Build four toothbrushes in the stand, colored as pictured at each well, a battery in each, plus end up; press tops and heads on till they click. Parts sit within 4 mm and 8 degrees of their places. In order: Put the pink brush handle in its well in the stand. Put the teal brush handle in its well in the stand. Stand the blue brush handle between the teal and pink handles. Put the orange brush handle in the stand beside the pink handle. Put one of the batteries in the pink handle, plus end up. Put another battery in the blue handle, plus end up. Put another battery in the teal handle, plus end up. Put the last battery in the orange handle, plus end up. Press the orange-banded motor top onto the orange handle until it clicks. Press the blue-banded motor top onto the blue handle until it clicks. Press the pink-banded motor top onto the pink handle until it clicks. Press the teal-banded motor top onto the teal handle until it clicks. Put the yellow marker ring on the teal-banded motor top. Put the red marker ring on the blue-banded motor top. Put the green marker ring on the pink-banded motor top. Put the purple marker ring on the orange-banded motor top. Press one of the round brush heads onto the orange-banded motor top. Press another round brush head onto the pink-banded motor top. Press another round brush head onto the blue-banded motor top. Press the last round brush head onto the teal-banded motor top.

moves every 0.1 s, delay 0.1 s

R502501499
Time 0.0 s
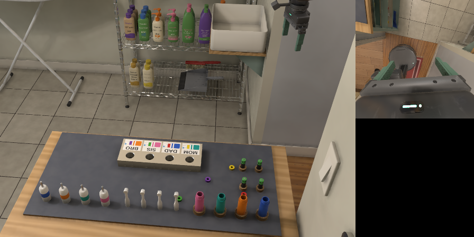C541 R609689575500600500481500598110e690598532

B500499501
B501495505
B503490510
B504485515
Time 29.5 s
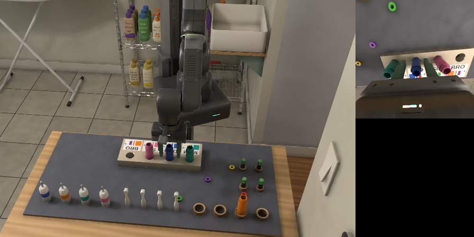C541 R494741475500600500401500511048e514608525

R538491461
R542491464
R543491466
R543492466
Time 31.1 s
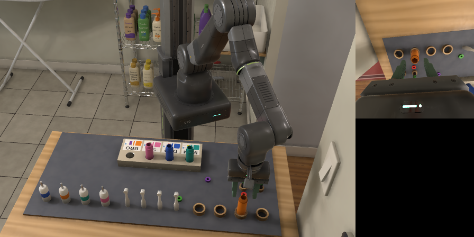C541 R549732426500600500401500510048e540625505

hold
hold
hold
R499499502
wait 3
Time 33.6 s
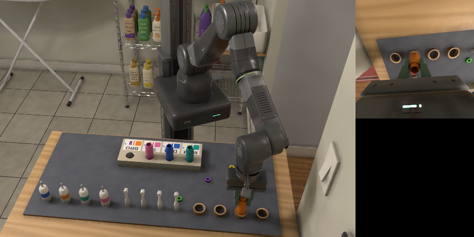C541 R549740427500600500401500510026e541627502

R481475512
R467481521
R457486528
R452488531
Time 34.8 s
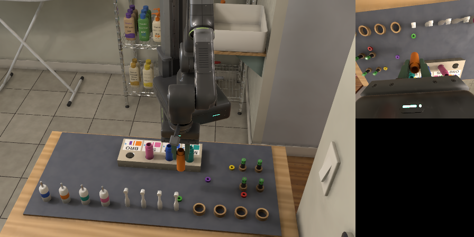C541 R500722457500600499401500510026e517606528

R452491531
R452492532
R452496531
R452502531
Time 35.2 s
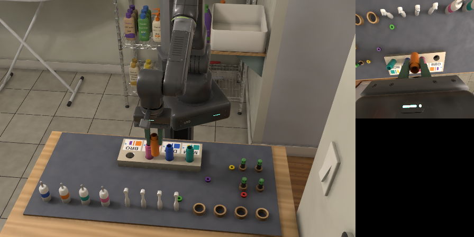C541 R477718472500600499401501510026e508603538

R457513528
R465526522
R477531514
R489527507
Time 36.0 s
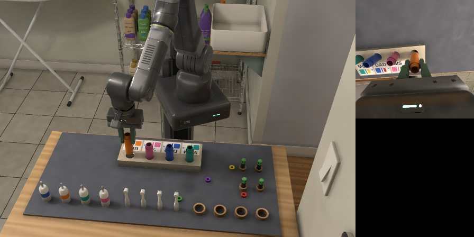C541 R458732484500600500401500510026e498606533

hold
hold
hold
R502500500
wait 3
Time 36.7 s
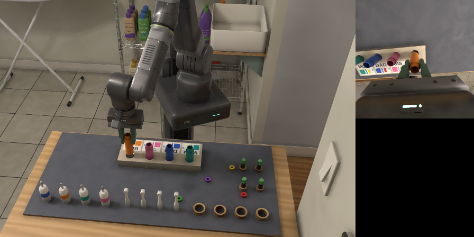C541 R458732483500600500401500510026e498606533

R501503500
R500508500
R500516500
R501521501
R501518501
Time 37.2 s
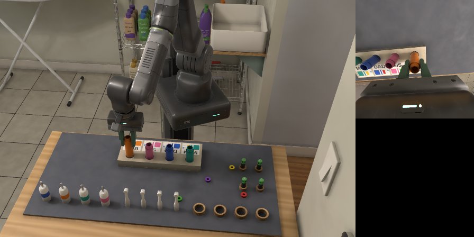C541 R458736483500600500401500510026e497608530

R501510501
R501504501
hold
hold
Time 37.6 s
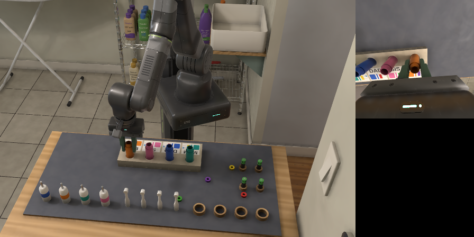C541 R458742483500600500401500510026e496610526

hold
R501500501500500500514
R501501501
hold
hold
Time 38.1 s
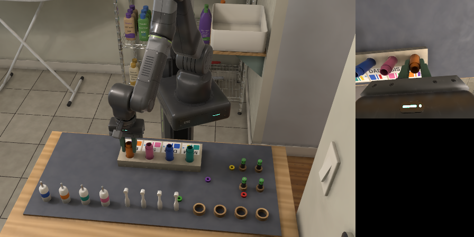C541 R458742483500600500401500510026e495610526

hold
R501499499
R501498491
R503497481
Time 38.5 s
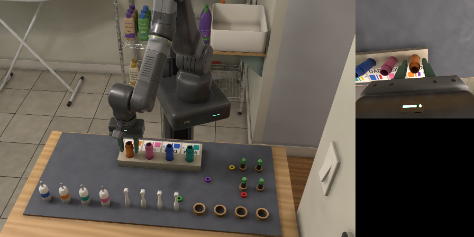C541 R458742482500600500401500510040e495610526

R512496471
R524496467
R538496473
R548497483
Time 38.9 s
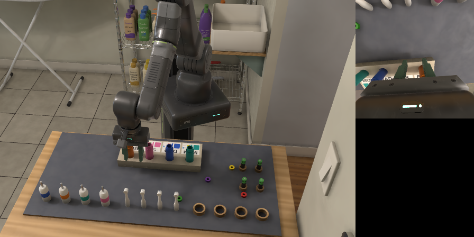C541 R465741470500600500401500510040e498612521

R552498489
R553498491
R552499492
R553499492
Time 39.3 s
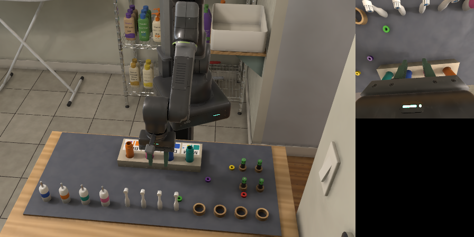C541 R487740465499600500401500510040e509611520

R553498491
R552498491
R552498491
R552499491
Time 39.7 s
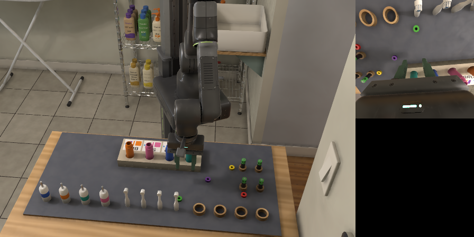C541 R509740461499600500401499510040e520611520

R552499491
R552499491
R552498491
R551498491
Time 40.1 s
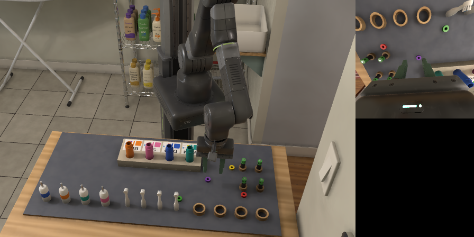C541 R534739456499600500401499510040e533613519

R548499492
R543500493
R532502495
R519504497
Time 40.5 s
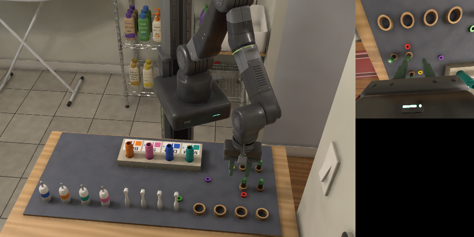C541 R552740453499600500401499510040e542616517

R508502499
hold
R500499501
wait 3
R499500501
R498500501
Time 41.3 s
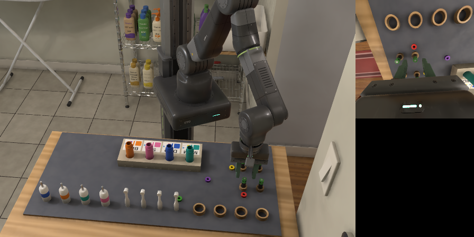C541 R555740452500600500401500510040e543616517

hold
R499499501
hold
hold
R500506501500500500496
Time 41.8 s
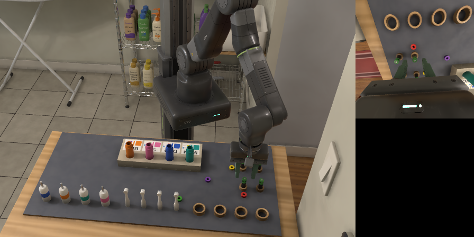C541 R554740452500600500401500510040e543616517

R500511501
R500511501
R500507501
hold
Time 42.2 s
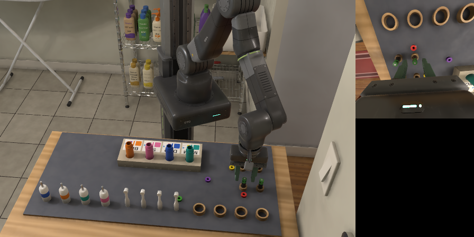C541 R554744452500600500401500510037e544618515

hold
hold
R499500501
hold
hold
R500499501
hold
R500499501500500500464
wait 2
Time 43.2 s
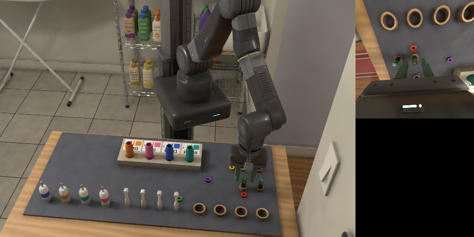C541 R554745452500600500401500510036e544618514

hold
hold
hold
R499494501
R499484501
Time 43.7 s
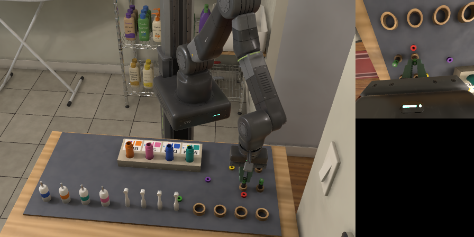C541 R554745452500600500401500510012e544618515

R496472502
R491461504
R479462508
R465472514
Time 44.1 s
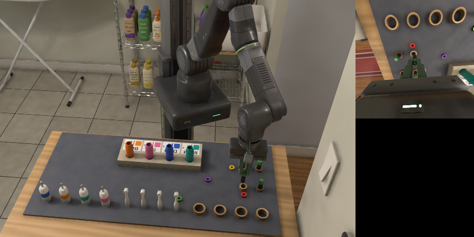C541 R553735453500600500401500510012e541613520

R455484518
R451490518
R449492519
R449492519
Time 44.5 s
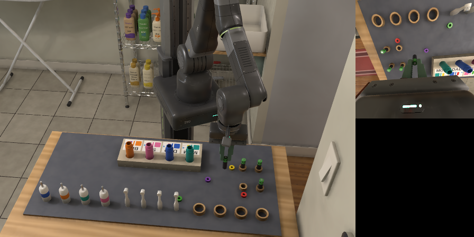C541 R533726460500600500401500510012e528606531

R450492520
R450492520
R450492520
R450492519
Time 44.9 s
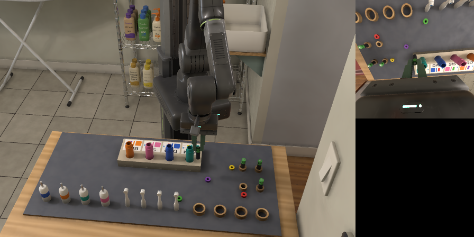C541 R514723467501600500401501510012e522603536

R450493519
R450493519
R452493519
R455493517
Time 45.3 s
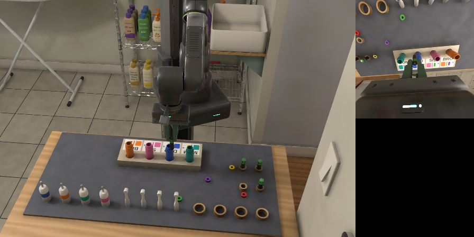C541 R493720475501600500401501510012e514601542

R463496514
R475500510
R487502506
R495501502
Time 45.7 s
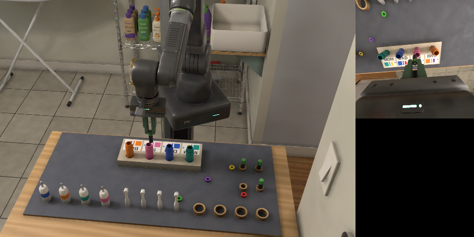C541 R477719481500600500401500510012e510601544

hold
hold
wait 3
R502499501
hold
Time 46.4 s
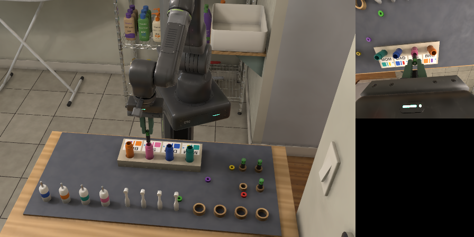C541 R475719481500600500401500510012e509601544

hold
hold
R500504500
R500509500
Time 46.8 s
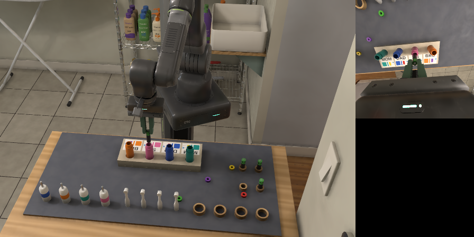C541 R476719481500600500401500510012e509601544

R501515500
R501519500
R501521500
R500520501
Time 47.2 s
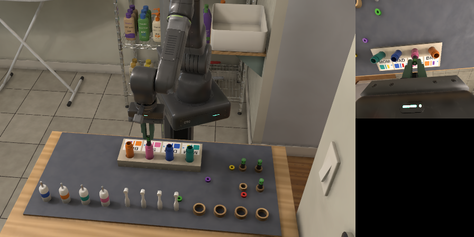C541 R476726481500600500401500510012e508602540

R500515501
R501509501
R501504501
hold
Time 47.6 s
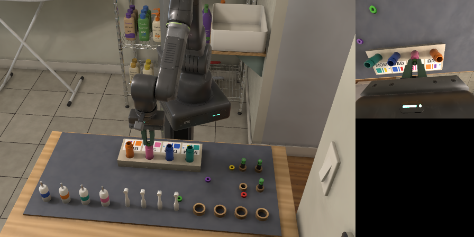C541 R476732481500600500401500510012e507604534

hold
R501500501500500500524
R501501501
hold
hold
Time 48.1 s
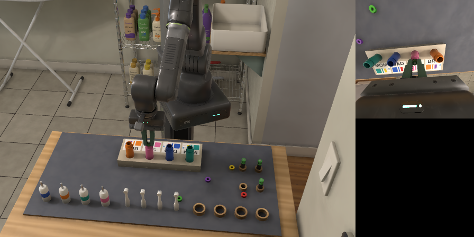C541 R476732481500600500401500510012e507604534

hold
R501499499
R502496491
R507492482
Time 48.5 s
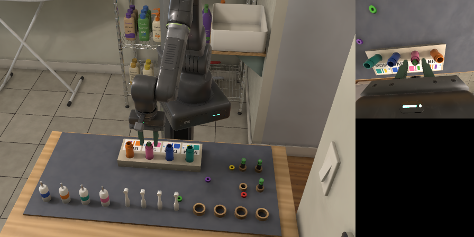C541 R476732480500600500401500510036e507605533

R522492477
R538496477
R550500480
R554502485
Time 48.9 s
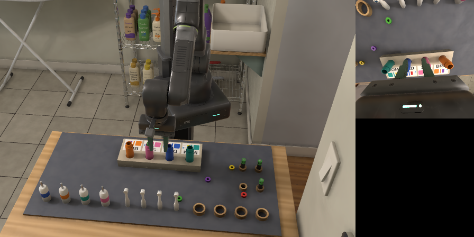C541 R487730471500600500401500510036e510605531

R555503487
R554504488
R555504487
R555504488
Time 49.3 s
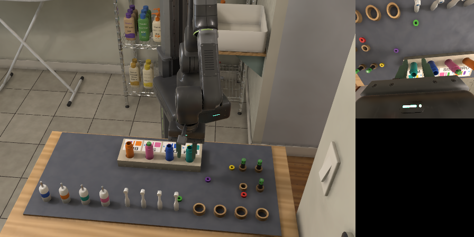C541 R510732465499600500401499510036e520606529

R554504488
R554504487
R554505487
R554504488
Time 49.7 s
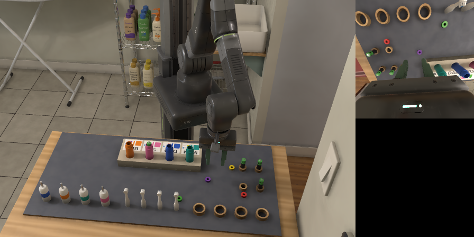C541 R533734459499600500401499510036e530609525

R554504488
R554504488
R551506488
R545508490
